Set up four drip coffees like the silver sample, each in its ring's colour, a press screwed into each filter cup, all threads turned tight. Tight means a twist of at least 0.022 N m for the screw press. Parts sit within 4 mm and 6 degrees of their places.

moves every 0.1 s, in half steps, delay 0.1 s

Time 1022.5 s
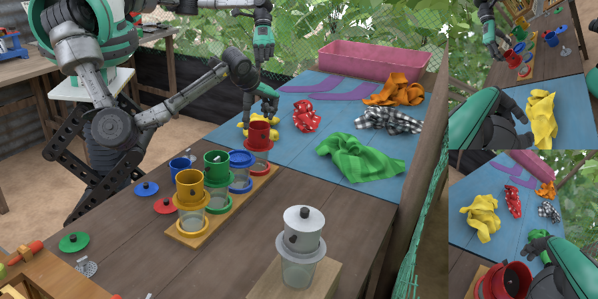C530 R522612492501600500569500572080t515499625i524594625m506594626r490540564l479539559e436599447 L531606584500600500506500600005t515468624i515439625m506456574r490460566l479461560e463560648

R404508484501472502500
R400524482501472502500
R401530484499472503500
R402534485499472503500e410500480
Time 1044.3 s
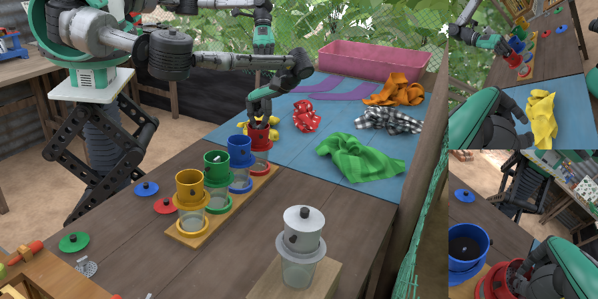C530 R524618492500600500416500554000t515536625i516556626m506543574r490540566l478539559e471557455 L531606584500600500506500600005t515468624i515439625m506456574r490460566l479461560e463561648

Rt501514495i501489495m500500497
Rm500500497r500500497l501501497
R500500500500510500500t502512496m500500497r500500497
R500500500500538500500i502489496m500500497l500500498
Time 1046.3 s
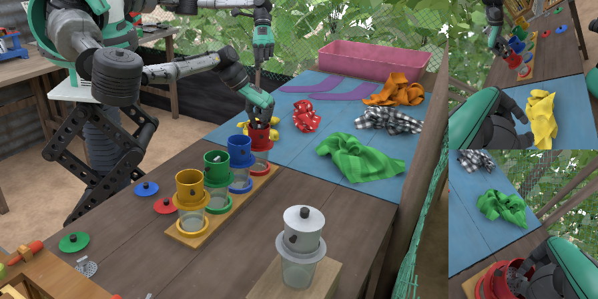C530 R525619493499600501597501477000t515537624i516555625m507545564r490542556l478542551e448560428 L531606584500600500506500600005t515468624i515439625m506456574r490460566l479461560e463561648

R500504500497570499500
hold
R499504498498506501500
hold
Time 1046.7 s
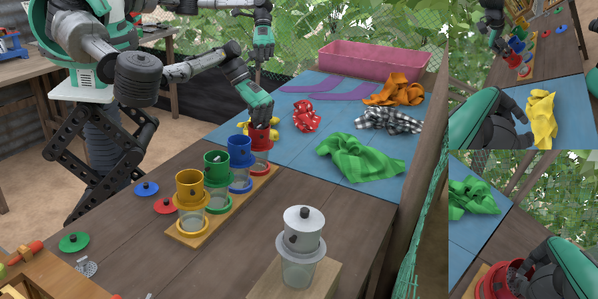C530 R525619492500600500580500440000t515537624i516555625m507544564r490542556l478542551e456564436 L531606584500600500506500600005t515468624i515439625m506456574r490460566l479461560e463561648

R500504500t503510497i501491497m500501499r499501500
Rt501504499i500496499m500500499r500501500
R500502500t500499500i500501500m500499500r500499500
Rt500499500m500499501r500499500
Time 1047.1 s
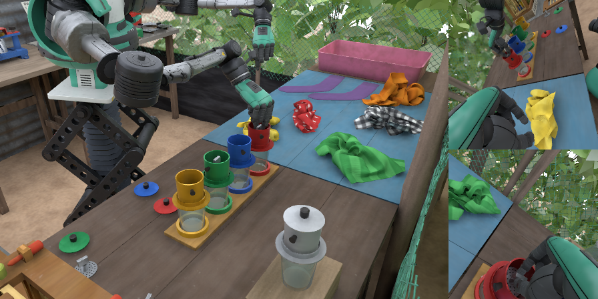C530 R525619492500600500580500440000t515536624i516556625m507545563r490543556l478542551e456564437 L531606584500600500506500600005t515468624i515439625m506456574r490460566l479461560e463561648

R500498500498498501500t500498500i500502500
R500488500498478501500i500502500e491484487
R498478501500452500500e474474467
R497476499503424501500e455470453
R497482499501400502500i499502500m500500502r500500502l500499502e442472447
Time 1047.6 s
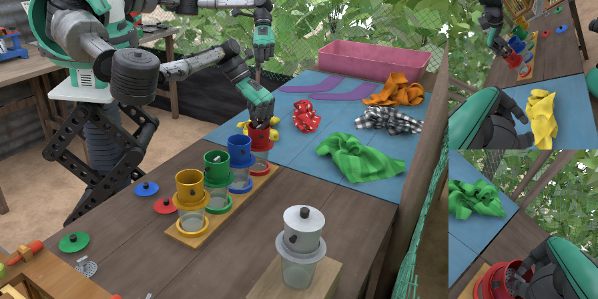C530 R525617493499600499589500454002t515534624i516558625m507544564r490542556l478542551e454561434 L531606584500600500506500600005t515468624i515439625m506456574r490460566l479461560e463560648

R499488498502394499500t500499500m500500504r500499503l500499503e440476453
R499496498502398499500r500499507l501498506e458476468
R499500498503404501500i500501500m500498505r500499506l500499503
R502498499503410501500m500498504l501498503
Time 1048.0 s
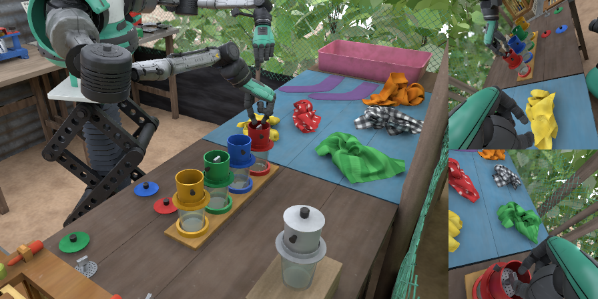C530 R525615492499600499596501526003t515534624i516560625m507544567r490541560l478541554e443556424 L531606583500600500506500600005t515468624i515439625m506456574r490460566l479461560e463561648

R502498499503414501500m500499504r500500502l501499503
R502498499502414499500r500500502
R500498500502412499500r500500502
R500500500501408502500m500501502l500500501
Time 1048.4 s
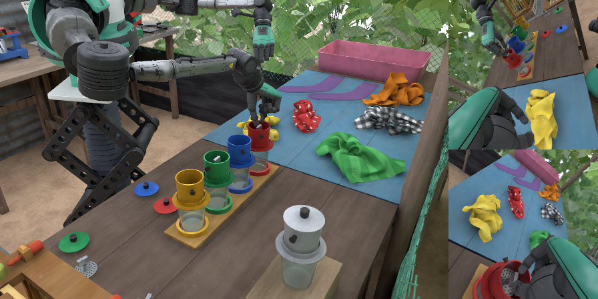C530 R525614492499600499561501580003t515534624i516561625m507542572r490540565l479539558e444556425 L531606584500600500506500600005t515468624i515439625m506456574r490460566l479461560e463561648

R501500502501398502500l500500501e561512549
R499500503501390502500
R499498503500384500500
R498500501500386500500e579496587
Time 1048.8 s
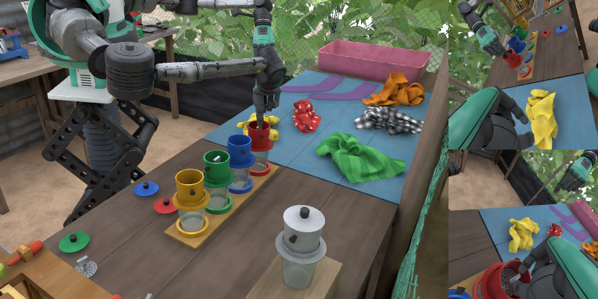C530 R525614492499600499491501600003t515534624i516561625m507543574r490540566l479539559e455559434 L531606583500600500506500600005t515468624i515439625m506456574r490460566l479461560e463560648

R498498501500396500500
R498500501498410501500
R497512499498436501500e536492558
R499520498498462501500t500502500i500497500
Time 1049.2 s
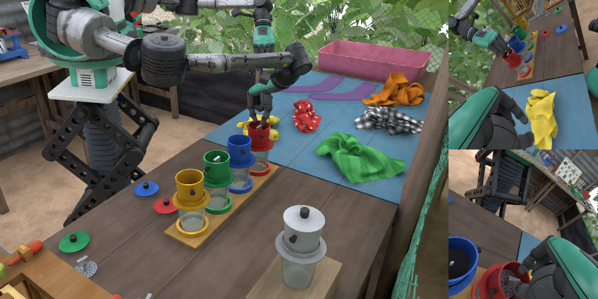C530 R525614493500600501425499566003t515534624i516561625m507543574r490540566l479539559e469558452 L531606584500600500506500600005t515468624i515439625m506456574r490460566l479461560e463560648

R501520497497484499500t500504500i500496500
R499518498i500495500
Rt500499500i500495500
Rt500501500i500498500
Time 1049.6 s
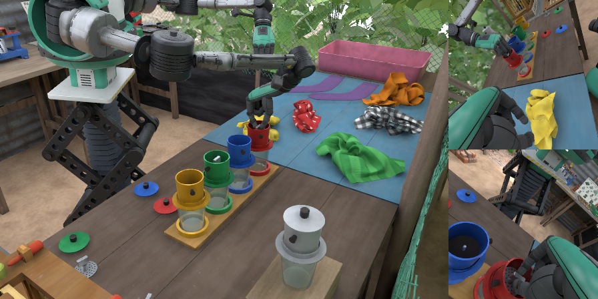C530 R525618492500600500415500552000t515536624i516558626m507543574r490540566l479539559e471558457 L531606584500600500506500600005t515468624i515439625m506456574r490460566l479461560e463560648

R500500500t501506498i501495498m499500499r500500499l500500499
Rt502512496i502491496m500500497r500500497l500500497
R500500500500506500500t502513496i502490496l501500497
R500500500500536500500t501512496i502489496m500500497r500500497
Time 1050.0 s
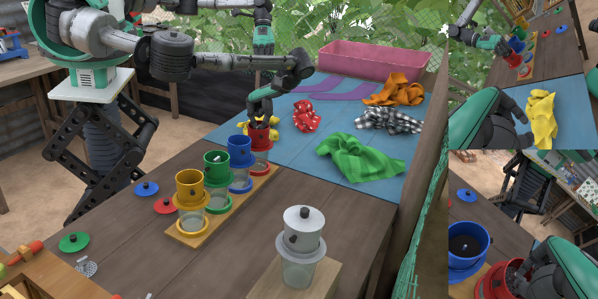C530 R525619492500600500415500552000t515537624i516556625m506543573r490540565l479539558e471558457 L531606584500600500506500600005t515468624i515439625m506456574r490460566l479461560e463560648

R500502500500568500500m500500497r500500497l501501498
R501504497499590498500m500500497l500500498
R501504497499600498500m500500497r500500497l500500498
R501502497500602500500m500500497l500500498
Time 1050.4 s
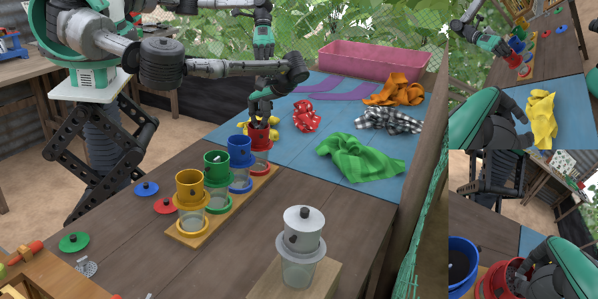C530 R525619493500600499444501583000t514538624i517556625m507543569r490540561l479540555e465560447 L531606584500600500506500600005t515468624i515439625m506456574r490460566l479461560e463560648

R501502497502604499500t503511497m500500497r500501497l500501498
R501502497501604497500
R499504498501604497500m500500497r500501498l500501498
R499504498499602498500
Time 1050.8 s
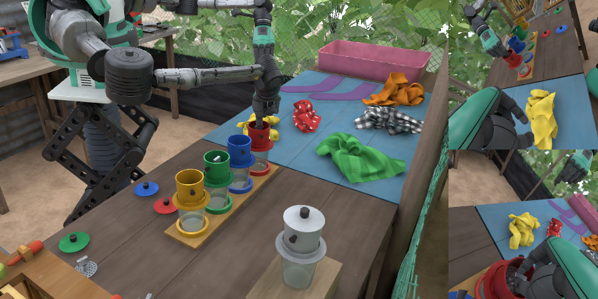C530 R525619492499600499517501599000t514538624i517556625m507543565r490541558l479540553e451561431 L531606584500600500506500600005t515468624i515439625m506456574r490460566l479461560e463561648

R499504498500602500500
R497504499502602499500m500502499r499501499l500501499
R498504501501602497500
R498504501499604498500
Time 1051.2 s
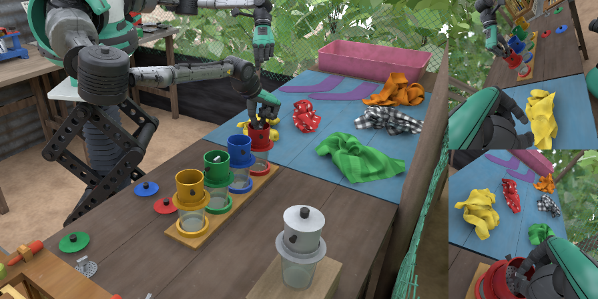C530 R525619492498600499580502560000t514538624i517556625m507544563r490542557l478541551e442558424 L531606584500600500506500600005t515468624i515439625m506456574r490460566l479461560e463560648

R500506500497604499500
R500506500497604499500
R500504500497604499500
R500504500497602499500
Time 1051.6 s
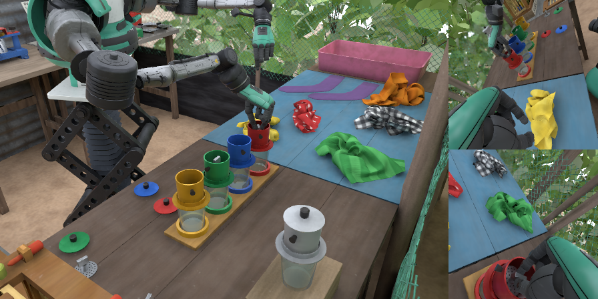C530 R525619492499600500599501489000t514538624i517556625m507545563r490542556l478542551e446562428 L531606584500600500506500600005t515468624i515439625m506456574r490460566l479461560e463560647

R500504500497574499500
R500504500497534499500t504511496r500501499
hold
hold
